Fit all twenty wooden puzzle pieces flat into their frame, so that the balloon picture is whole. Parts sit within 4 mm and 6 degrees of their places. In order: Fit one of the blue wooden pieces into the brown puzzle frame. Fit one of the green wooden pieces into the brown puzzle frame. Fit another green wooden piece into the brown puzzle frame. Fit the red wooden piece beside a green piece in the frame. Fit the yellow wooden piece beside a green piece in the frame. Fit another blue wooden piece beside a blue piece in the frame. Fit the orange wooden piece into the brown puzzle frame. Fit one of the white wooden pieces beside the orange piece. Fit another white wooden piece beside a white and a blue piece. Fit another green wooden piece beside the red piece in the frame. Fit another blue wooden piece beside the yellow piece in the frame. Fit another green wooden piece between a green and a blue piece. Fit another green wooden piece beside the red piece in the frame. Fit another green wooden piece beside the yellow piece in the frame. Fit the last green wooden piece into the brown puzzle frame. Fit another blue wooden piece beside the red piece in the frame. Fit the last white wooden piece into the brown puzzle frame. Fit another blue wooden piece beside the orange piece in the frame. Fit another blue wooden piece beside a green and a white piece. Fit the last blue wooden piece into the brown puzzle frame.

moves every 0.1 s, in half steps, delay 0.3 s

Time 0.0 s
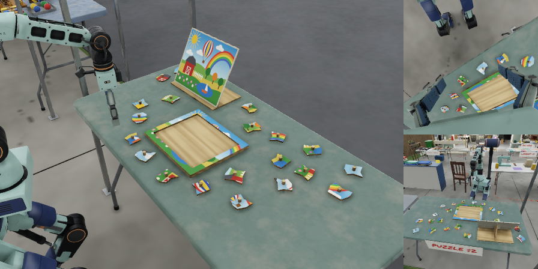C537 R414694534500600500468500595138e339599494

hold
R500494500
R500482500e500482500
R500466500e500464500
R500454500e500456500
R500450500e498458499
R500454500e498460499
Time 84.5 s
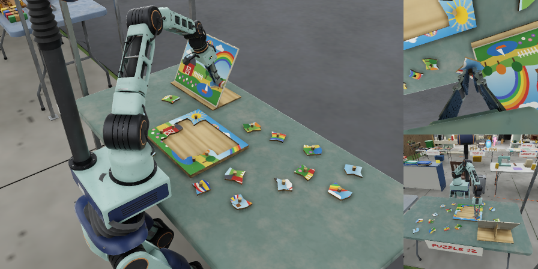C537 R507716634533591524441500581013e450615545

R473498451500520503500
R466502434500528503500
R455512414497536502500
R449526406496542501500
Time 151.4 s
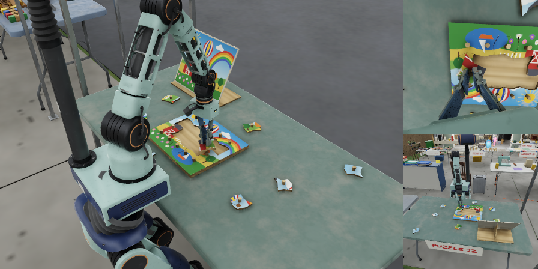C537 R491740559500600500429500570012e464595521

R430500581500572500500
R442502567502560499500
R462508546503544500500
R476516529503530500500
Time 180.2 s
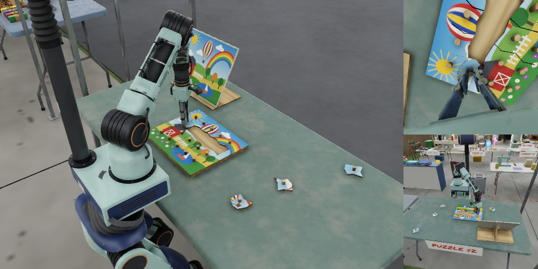C537 R471751607500600500474500403027e474620543

R502492499
R502476499
R507458493500504500500
R518446480500510500500
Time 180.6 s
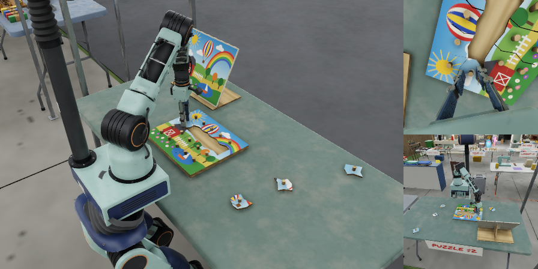C537 R471750607500600500474500403035e474620542

R539448458500518500500
R562464435500524500500
R580482420498528501500
R584494414500530503500
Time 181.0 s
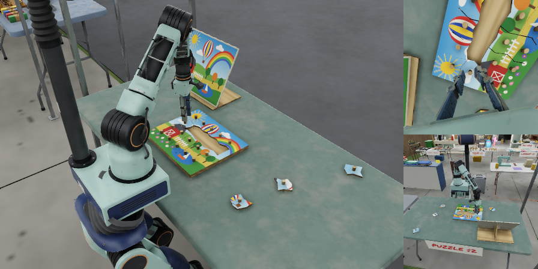C537 R475740602501600501467501406035e475612535

R587500412498530501500
R589500411498530501500
R586500413500530500500
R586500413500530500500
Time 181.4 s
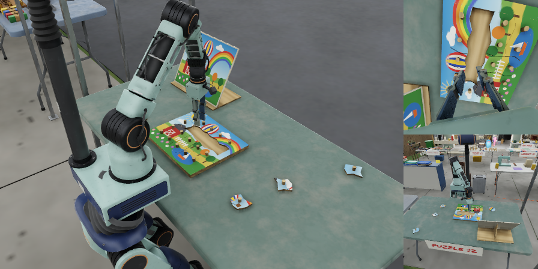C537 R493738583500600501447501415035e481605523

R586500413497530500500
R587500412497532500500
R586500413500530500500
R586500413500530500500
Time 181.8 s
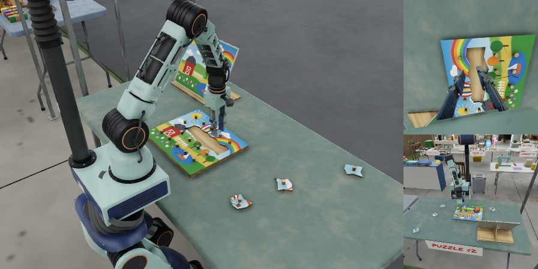C537 R511738564500600501429500429035e486601511

R586500411497530500500
R587500412497530500500
R586500413500530500500
R588500409500530500500
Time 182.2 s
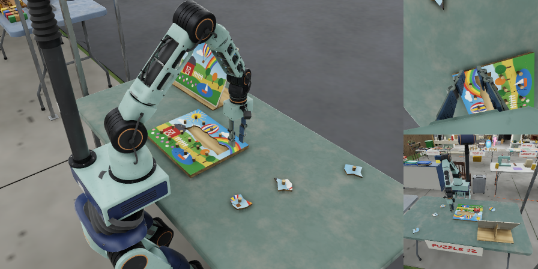C537 R530738545500600500415500447035e492601501

R586500413499530498500
R584500414499530498500
R579500421499528498500
R568500430500524500500
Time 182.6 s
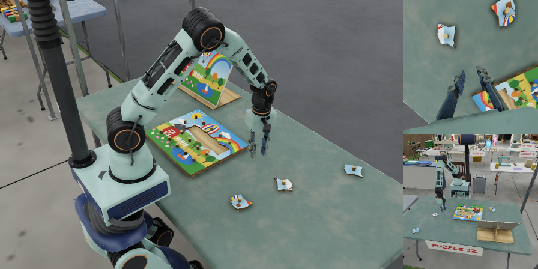C537 R548738526500600500405500468035e498604492

R554500448500518500500
R537500462499512498500
R522500480499508498500
R509500491
